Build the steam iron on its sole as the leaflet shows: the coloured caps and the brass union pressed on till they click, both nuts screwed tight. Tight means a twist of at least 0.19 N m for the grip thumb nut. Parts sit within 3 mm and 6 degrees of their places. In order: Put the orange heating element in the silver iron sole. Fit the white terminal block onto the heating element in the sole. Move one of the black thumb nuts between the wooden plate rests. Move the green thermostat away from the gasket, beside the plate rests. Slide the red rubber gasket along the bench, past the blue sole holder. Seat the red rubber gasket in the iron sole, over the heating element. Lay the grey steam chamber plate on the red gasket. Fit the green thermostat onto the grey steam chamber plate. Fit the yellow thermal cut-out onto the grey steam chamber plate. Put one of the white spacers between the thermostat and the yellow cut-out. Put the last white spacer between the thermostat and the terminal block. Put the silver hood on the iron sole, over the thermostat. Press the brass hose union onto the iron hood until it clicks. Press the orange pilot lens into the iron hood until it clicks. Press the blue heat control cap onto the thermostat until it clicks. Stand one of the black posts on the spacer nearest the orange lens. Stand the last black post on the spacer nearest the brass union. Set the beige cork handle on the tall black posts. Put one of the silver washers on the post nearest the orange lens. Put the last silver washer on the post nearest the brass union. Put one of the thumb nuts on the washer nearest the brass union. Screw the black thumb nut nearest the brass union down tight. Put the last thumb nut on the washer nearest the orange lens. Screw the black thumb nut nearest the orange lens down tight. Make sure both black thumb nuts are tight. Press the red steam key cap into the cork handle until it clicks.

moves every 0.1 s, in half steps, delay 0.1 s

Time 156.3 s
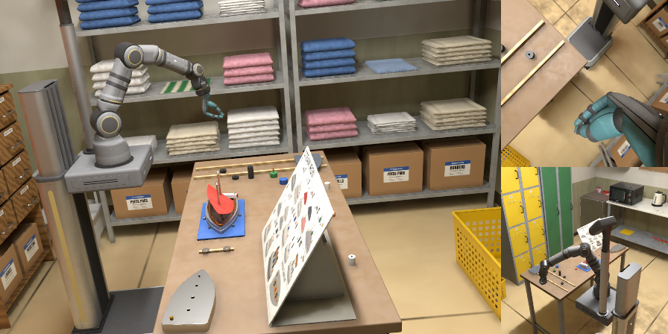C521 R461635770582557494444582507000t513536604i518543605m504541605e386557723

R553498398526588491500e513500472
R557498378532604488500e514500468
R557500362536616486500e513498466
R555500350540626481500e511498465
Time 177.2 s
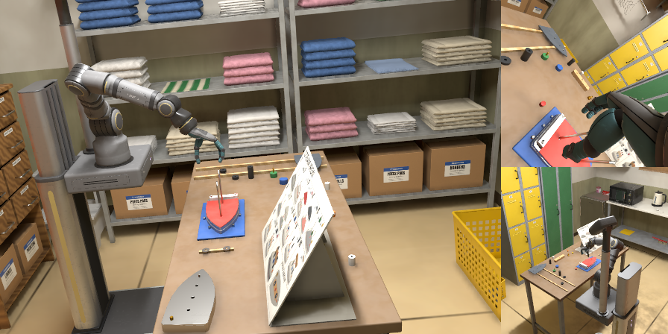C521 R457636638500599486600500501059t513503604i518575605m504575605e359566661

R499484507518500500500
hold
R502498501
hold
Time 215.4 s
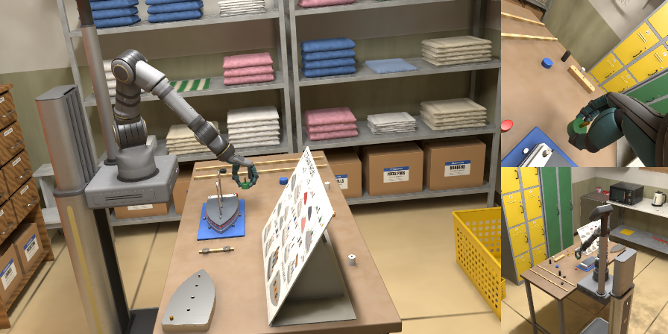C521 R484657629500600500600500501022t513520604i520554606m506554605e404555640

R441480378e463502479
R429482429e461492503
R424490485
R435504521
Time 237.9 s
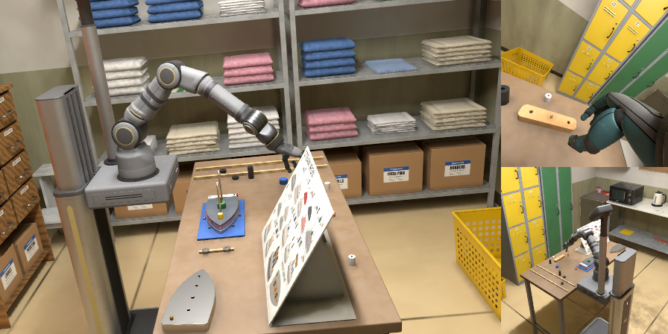C521 R530652636510597522593499464019t513517604i513561605m505536563e435567657

R620542576514520493500e575610575
R613542570514520493500e567626576
R587542558510514495500e552620565
R560542543507508495500e534604553
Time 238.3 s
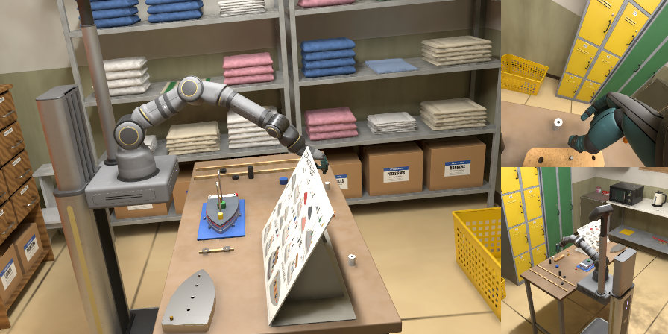C521 R549658647515595528588501453019t513517604i513561605m505536563e447584668

R532530527e518568534
hold
R506506505
hold
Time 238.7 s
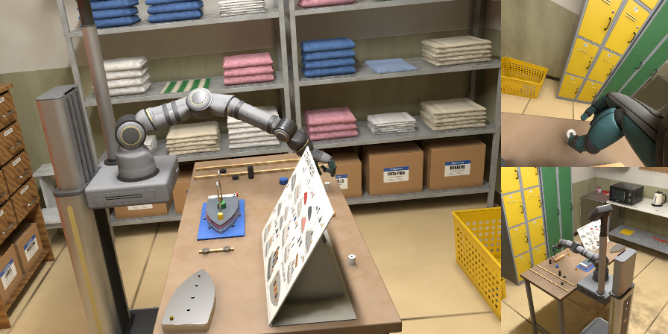C521 R554663652516594530587500451019t513517604i513561605m505536563e452597675

R500500500
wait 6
R498498499
hold
hold
hold
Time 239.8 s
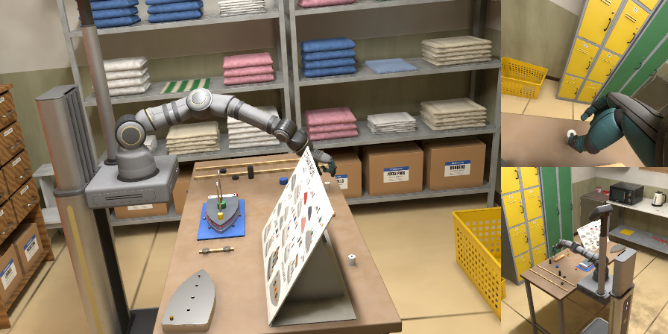C521 R554663652517594530587500451019t513517604i513561605m505536563e452598676

R501512498
R503526500
R503540500
R501546498
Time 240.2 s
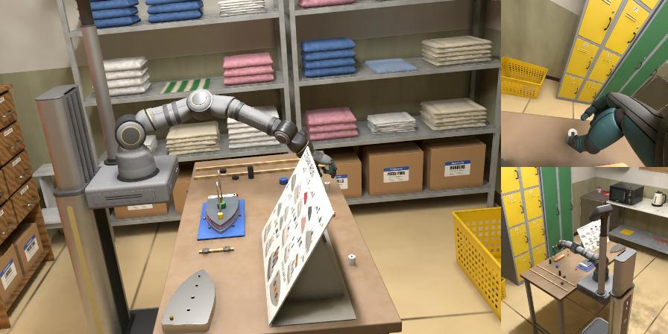C521 R554666652517594530587500451019t513517604i513561605m505536563e452599675

R501542498
R498536499
R500524500
hold
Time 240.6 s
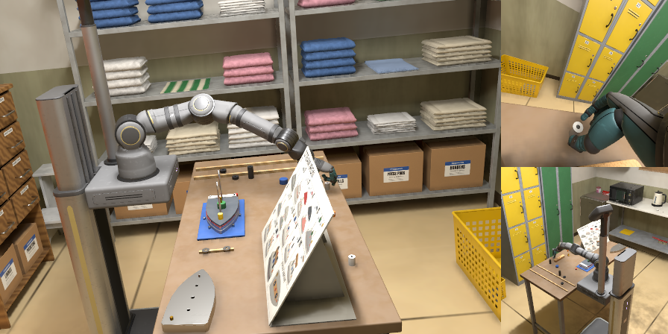C521 R555672652517594530587500451019t513517604i513561605m505536563e453603674

hold
Rt500503500i500498500
Rt500505500i500496500
hold
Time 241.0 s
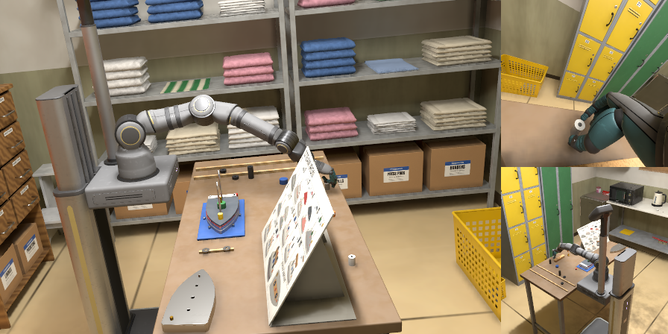C521 R555673652517594530587500451017t513519604i513560605m505536563e453604674

Rt500504500i500496500
Rt500504500i500496500
Rt500504500i500496500
Rt500504500i500496500
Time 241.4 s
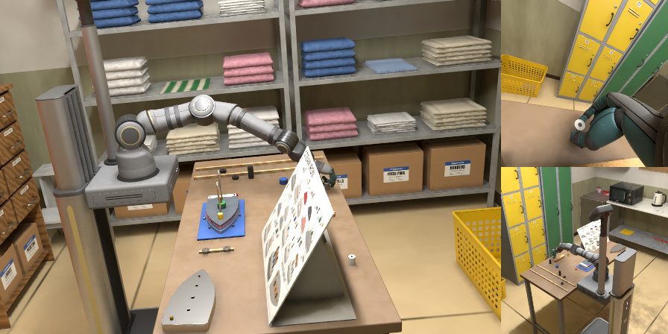C521 R555673652517594530587500451010t513524604i513556605m505536563e453604674

Rt500504500i500496500
Rt500504500i500496500
Rt500502499i500498499
Rt500506498i501494498m500500498
Rt501510497i502490497m500500497
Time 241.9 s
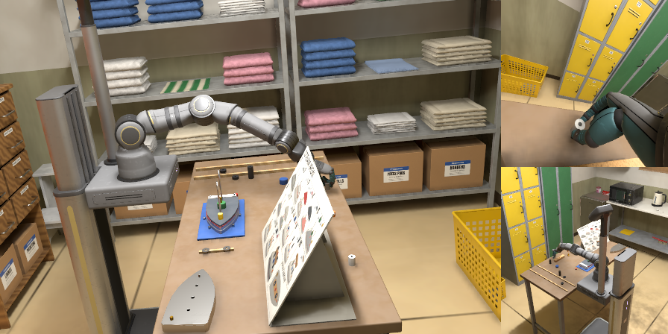C521 R555673652517594530587500451006t513526605i513553606m505536563e453603674

Rt501510497
Rt501510497i501490497m500500497
Rm500500497
hold
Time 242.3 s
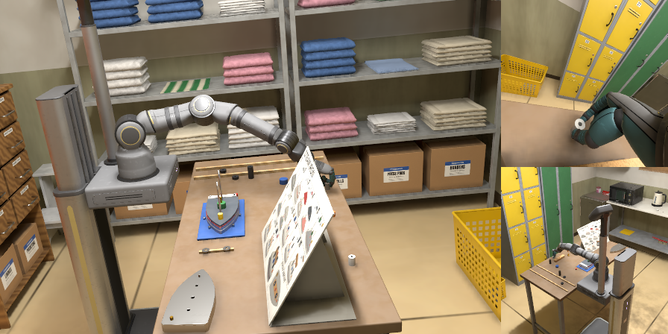C521 R555673652517594530587500451004t513527604i513552605m505537560e453604674

Rt501510497m500500497
hold
hold
R495470496m500500498
R487444491500498500500
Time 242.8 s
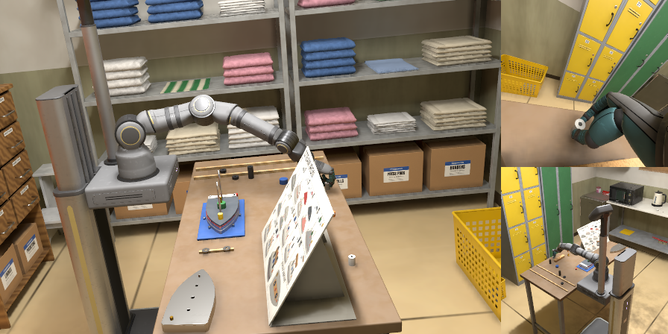C521 R555673652517594530587500451004t513527604i513552605m506537556e453604674

R455428472500494500500
R423430455500488500500m500501498
R396438440500484500500
R381444436502480501500
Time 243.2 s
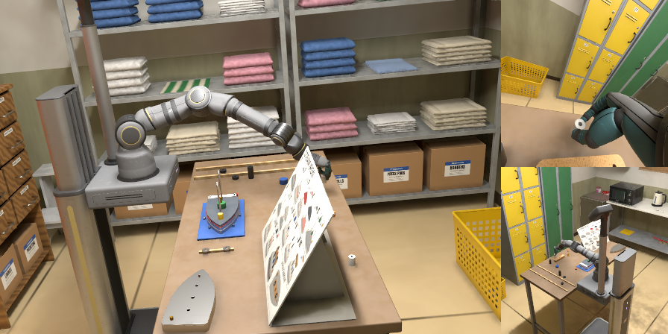C521 R550664649517594530588499453004t513527604i513552605m506537554e451593675

R376448433500478503500
R376448433500478503500
R375448431502478501500
R375448431502478501500
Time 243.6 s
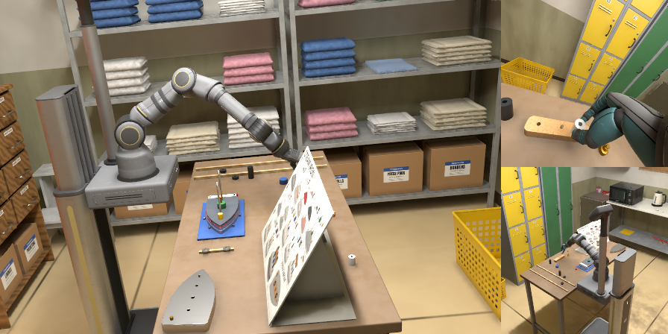C521 R531655639513594532593499463005t513527604i513552605m506538553e442576670

R377448429502478501500
R377448429499480502500
R377446429499480502500
R377446429502480501500
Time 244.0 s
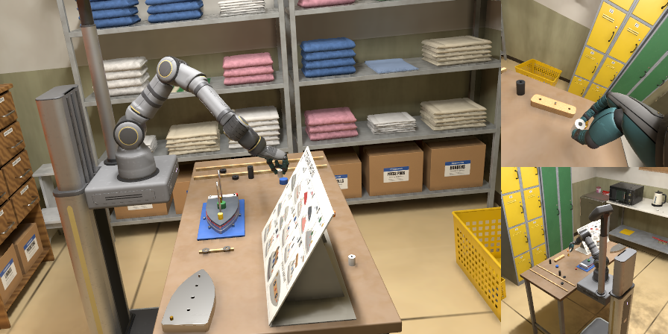C521 R511647628510594533596499474005t513527604i513552605m506538553e433565664

R377448429502478501500
R375448428502478501500
R375448428500478503500
R377448429500480503500
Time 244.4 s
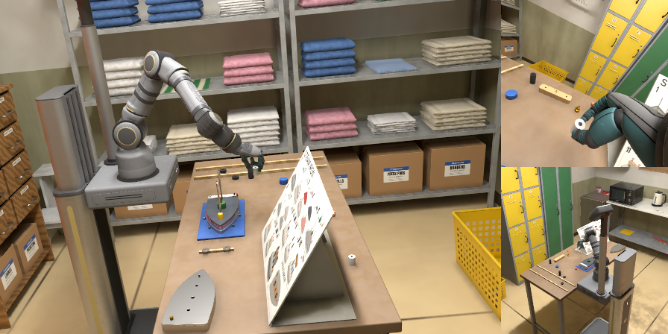C521 R494640618507594534599499483005t513527604i513552605m506538553e424559659

R380448432500480503500
R387454435502482501500
R412474449502484501500
R439494464
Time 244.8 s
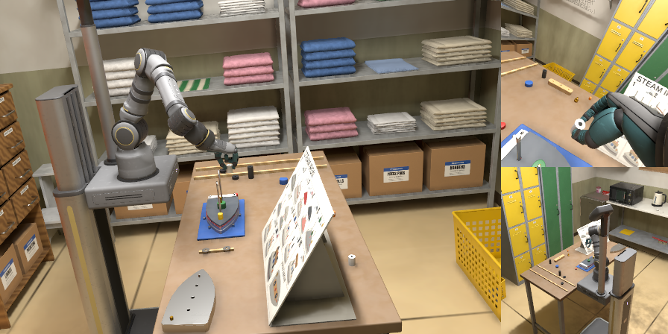C521 R473631606502594534600499495005t513527604i513552605m506538553e418556654

R467506480
hold
hold
hold
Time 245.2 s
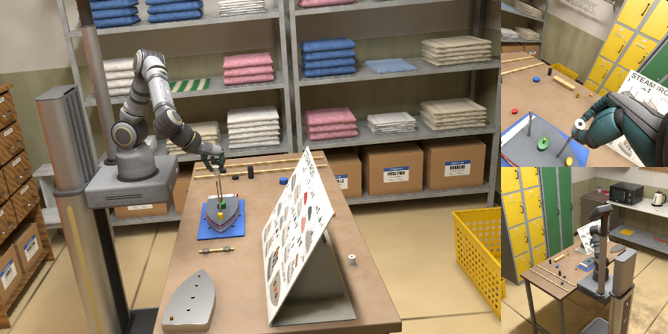C521 R465630601501594535600499500005t513527604i513552605m506538553e418557651

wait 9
R502500501
hold
hold
R502514501
R499528502
R499532502
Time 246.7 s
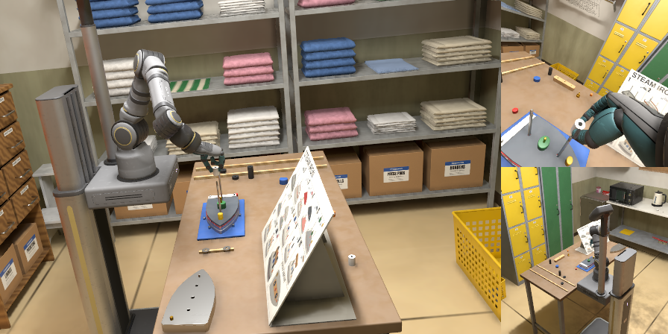C521 R465630601500594535600500500005t513527604i513552605m506538553e418557651

R500530500
R500526500
R500522500
R500514500
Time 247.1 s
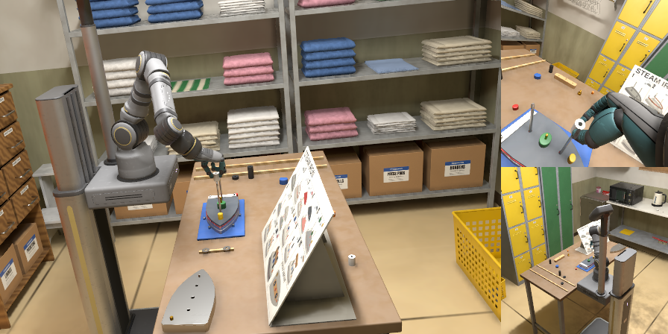C521 R465636602500594535600500500005t513527604i513552605m506538553e420558650

hold
hold
hold
R503500500
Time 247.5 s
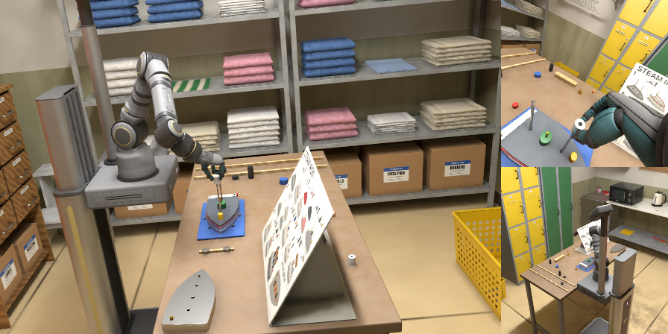C521 R464637602500594535600500500005t513527604i513552605m506538553e421559650

hold
R503512500
R500534500
R500556500
R500572500
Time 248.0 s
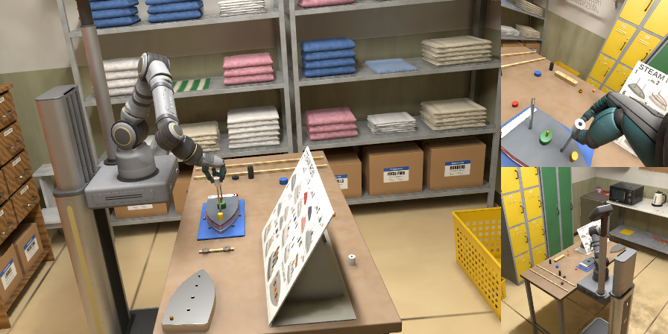C521 R465640602500594535600500500005t513527604i513552605m506538553e422559649

R500580500
R500582500
R500580500
R502574501
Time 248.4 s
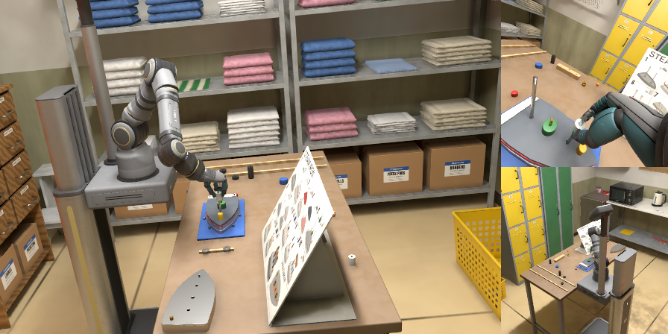C521 R465651602500594535600500500005t513527604i513552605m506538553e426564645

R500562500
R502548501
R500530500t501505499i501495499
R502516501t501500500i500499500
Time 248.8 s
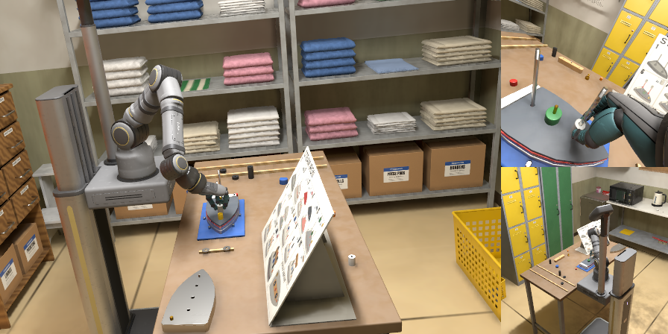C521 R465663602500594535600500500005t513527604i513552605m506538553e430569642

Rt500499500i500501500
Rt500498500i500502500
Rt500498500i500502500
Rt500498500i500503500
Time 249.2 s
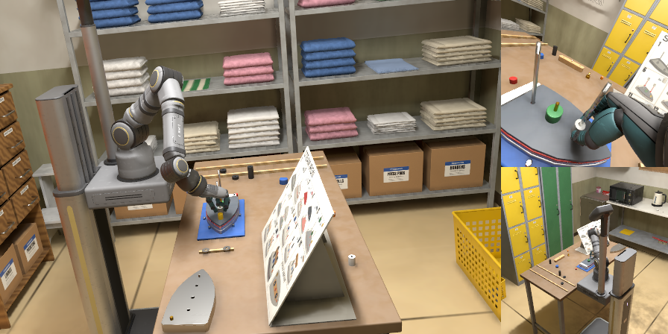C521 R465664602500594535600500500008t513525604i513554605m506538553e431570641

Rt500495500i500505500m500499504
Rt500495500m500500505
Rm500500505
Rm500500505
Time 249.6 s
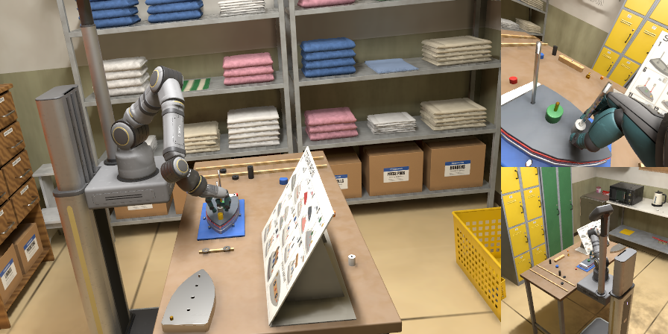C521 R465664602500594535600500500015t512520604i513559605m506537557e431570641

Rm500499504
Rm500499503
Rm500500502
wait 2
R500476500
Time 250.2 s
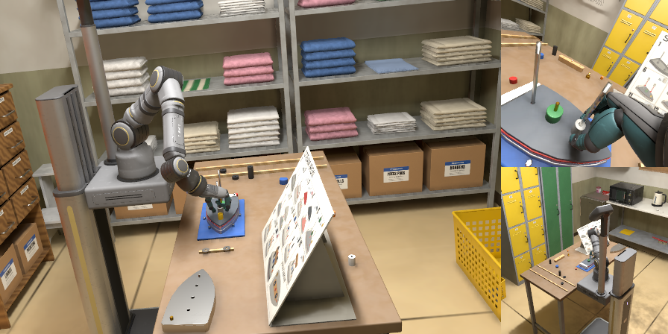C521 R465664602500594535600500500016t512519604i513559605m506537562e431570641

R501448498
R500414500
R498390499500498500500
R493378489500496500500
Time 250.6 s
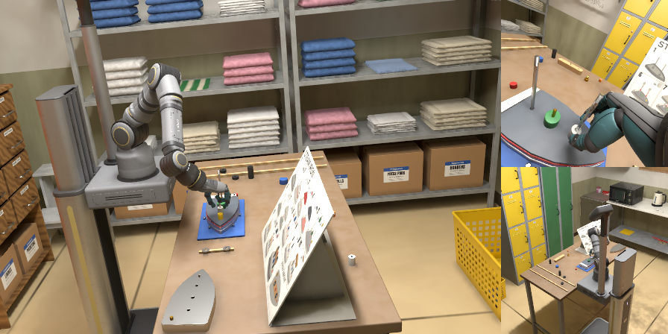C521 R465658602500594534600500500016t512519604i513559605m506537562e429567643

R485380477500494500500
R472404455500490500500
R460432439500488500500
R458458435502488501500
